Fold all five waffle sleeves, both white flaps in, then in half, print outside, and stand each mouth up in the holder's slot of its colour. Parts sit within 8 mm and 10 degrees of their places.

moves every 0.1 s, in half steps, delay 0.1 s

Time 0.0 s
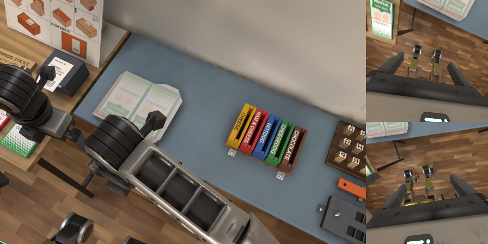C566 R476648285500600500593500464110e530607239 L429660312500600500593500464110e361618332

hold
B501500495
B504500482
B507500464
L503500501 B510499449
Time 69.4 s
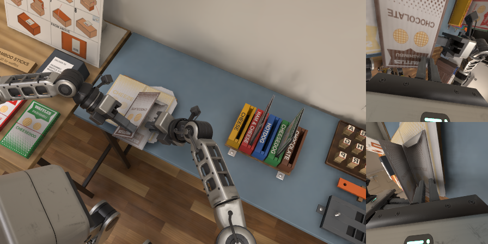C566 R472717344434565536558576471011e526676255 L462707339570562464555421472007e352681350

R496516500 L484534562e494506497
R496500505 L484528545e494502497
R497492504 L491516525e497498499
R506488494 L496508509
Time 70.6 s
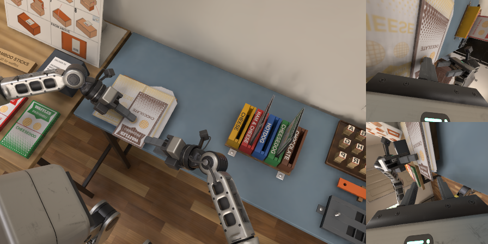C566 R473712326418538542534592483051e535691233 L460718350572560465553420472000e351684350

R488510502509500520500e486554492 L495546496
Re493522499 L495546496
hold
hold
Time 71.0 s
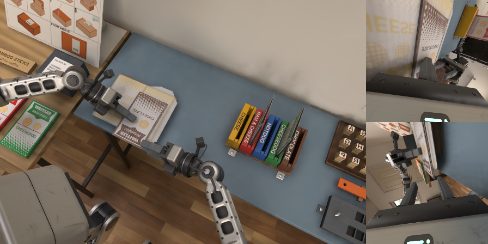C566 R470713326414526544523597489051e533699231 L460718351573558465551419472000e351684349

hold
hold
R479508516e490516515 L498530496
R460514527e481524529 L499516498
R457514526 L500504500
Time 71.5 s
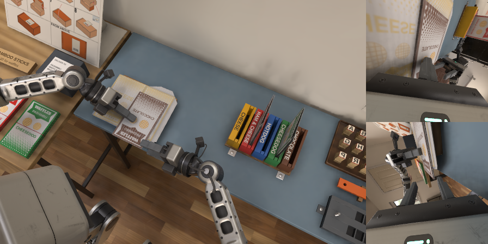C566 R467714328414526544523597488051e531701235 L460718351572559465552419473000e351684350

R468508520500502500460 L498490501
R479500512500502500460 L491472505
R491492505500500500460 L486458508
R498492501500500500488 L489470504
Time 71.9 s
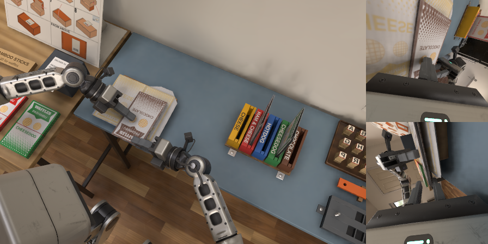C566 R461715331414526544523597488011e529702238 L459713351570561464555421473000e351682350

hold
hold
hold
R500504500
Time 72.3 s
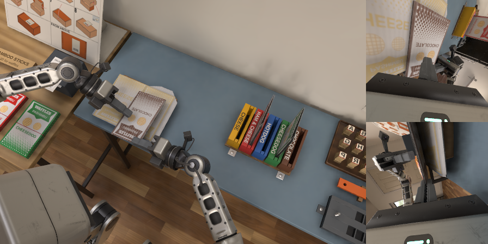C566 R461714331414525545523597489004e529702238 L458711352570562464555421472000e350682350

hold
hold
R503480496498502501500 L465482519
R510454492500506504500 L433464537
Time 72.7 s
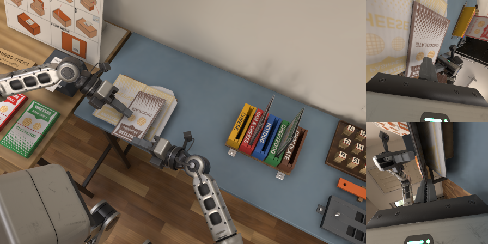C566 R461714331414525545522597488004e530701238 L457711352570562464555421472000e349681349

R525422488504512507500 L440464540
R543410487505518509500 L469478531501500502510
R557406487503522510500 L489488529502500504507
R565408485503524510500e526458447 L495490532502502504500
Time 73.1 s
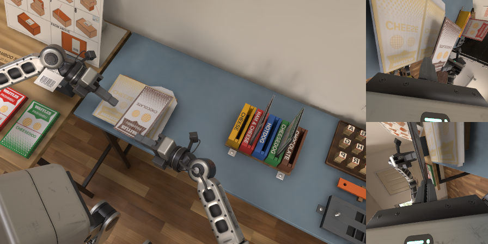C566 R468698329418520554516598488004e535695229 L447704360570562465556422472010e345679347

R572412485504526511500e523460442 L501492534502502504500
R577418487504528511500e518464442 L505494534502500504505
R582422487503530514500e514468442 L509498534502500504500
R586424487503530514500 L511498533502500504500
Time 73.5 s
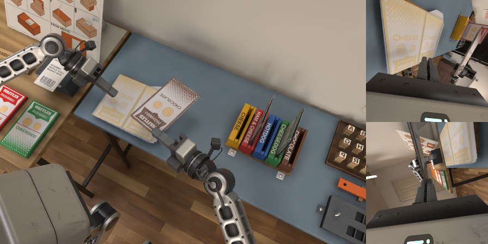C566 R484679326430512570506599488004e539686217 L447702367568564465557423471008e350679350

R591428486502532517500 L515500531502500504500
R592432488503532521500 L518502529502500504503
R596434488502532524500 L521504530
R598436487503534526500 L521504530502500504500
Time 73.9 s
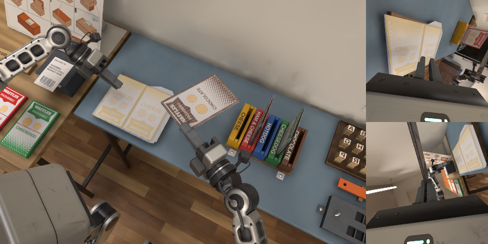C566 R503663323447502585489599491004e540681206 L451702374566566466559425470011e357679352

R601438488505534529500 L523504526e534490511
R604444486504534532500 L524506523502500504504e532494508
R607450487502532537500 L526506522e534496508
R610454487504532541500 L528508521502500504500e539498508
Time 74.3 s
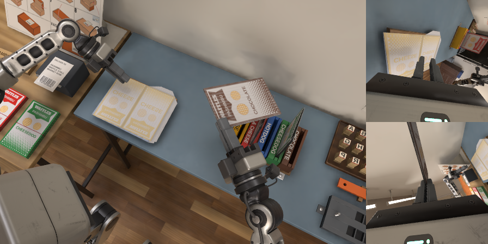C566 R526650319471491595465594499004e539677198 L456703379565568466561427469015e365678355

R611464489505532545500 L529508520
R608472488506530549500 L529508516502500504504
R604484490506530552500 L530510513
R599496493506528552500 L532510512502500504500
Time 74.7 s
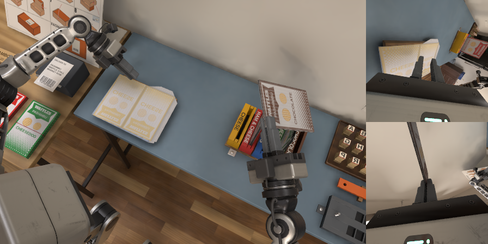C566 R549643317498481598436576513004e538672194 L462705383563570467562429468019e373678356

R591508495506526552500 L533512509
R583524497505524554500 L533510507504500503503
R573538501503522555500 L533512502
R564552504502520554500 L532510500502500504500
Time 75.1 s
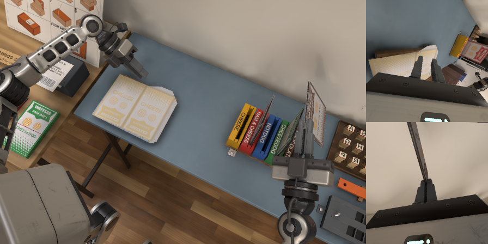C566 R568646316524482595416545530004e538666194 L469708385561572468564431466022e381678356

R552568508500520555500 L530512497
R540578510498520554500e503490521 L528508493502500504504
R526572511496516543500 L521508493
R516560507497512531500 L517506493501500502500
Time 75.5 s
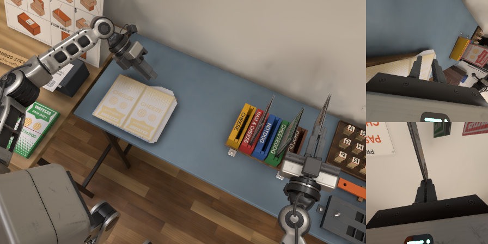C566 R579660317542495590410509543004e539664198 L475710384560574468565432466026e387678356

R506532503498506517500 L509504495501500502500
hold
hold
hold
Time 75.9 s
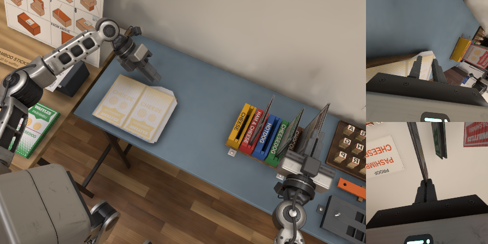C566 R580666318546501589411500546004e539663199 L477710383559574469566433465026e388678356

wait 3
R497498499
hold
R500500500
hold
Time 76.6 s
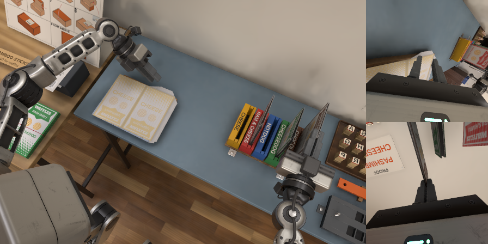C566 R580666318546501589411500546004e539663199 L477710383559574469566433465026e388678356

hold
R499508498503500501500
R497518495504500500500
R498526496504500498500
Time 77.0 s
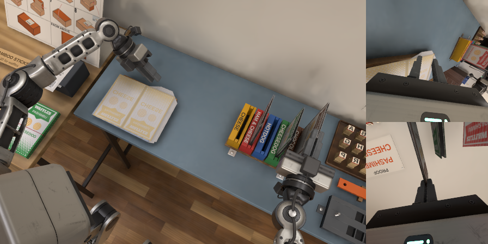C566 R580667318546500589411500546004e539666198 L477710383559574469566433465026e388678356

R499532498
R500542500
R500546500
R500542500
